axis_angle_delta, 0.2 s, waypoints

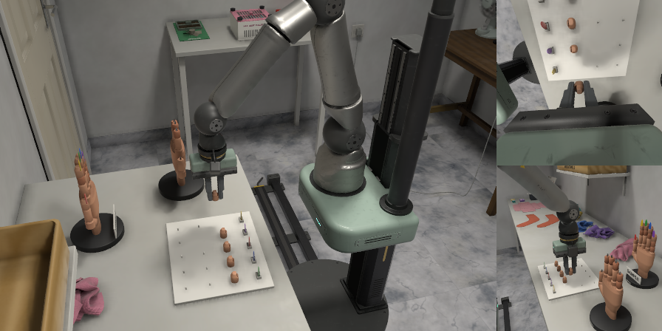R 419 71 100, 0 0 -100, 100 -2 0, 17. Camera 561 989 841, -20 -79 -58, -97 24 0

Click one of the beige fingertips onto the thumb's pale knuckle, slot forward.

position: 1.5 -2.5 3.7; rotation: -0.44 0.89 -0.12 0.2; gripper: 0.0
